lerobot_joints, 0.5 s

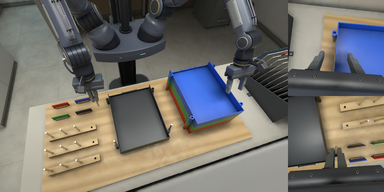R joints -3 25 -6 107 -28 40 20, 475 -249 165, 18 -1 -98, -7 -100 0, 6. L joints 18 34 -1 83 -15 34 -12, 598 392 171, 42 0 -91, 1 -100 0, 60. Torso joints 587. Base. Camera 861 -148 749, -50 17 -85, 28 96 3
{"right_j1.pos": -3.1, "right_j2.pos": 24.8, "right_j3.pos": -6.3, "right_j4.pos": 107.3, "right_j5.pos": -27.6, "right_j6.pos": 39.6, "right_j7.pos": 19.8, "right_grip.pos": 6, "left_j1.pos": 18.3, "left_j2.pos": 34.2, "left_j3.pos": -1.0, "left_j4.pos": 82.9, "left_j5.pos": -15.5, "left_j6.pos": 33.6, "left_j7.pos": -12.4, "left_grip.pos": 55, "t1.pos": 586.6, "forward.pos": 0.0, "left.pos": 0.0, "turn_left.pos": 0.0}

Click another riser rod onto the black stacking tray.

{"right_j1.pos": -9.6, "right_j2.pos": 23.7, "right_j3.pos": -8.2, "right_j4.pos": 119.5, "right_j5.pos": -33.1, "right_j6.pos": 31.6, "right_j7.pos": 28.9, "right_grip.pos": 0, "left_j1.pos": 18.3, "left_j2.pos": 34.2, "left_j3.pos": -1.0, "left_j4.pos": 82.8, "left_j5.pos": -15.5, "left_j6.pos": 33.6, "left_j7.pos": -12.5, "left_grip.pos": 55, "t1.pos": 586.6, "forward.pos": 0.1, "left.pos": 0.0, "turn_left.pos": 0.0}
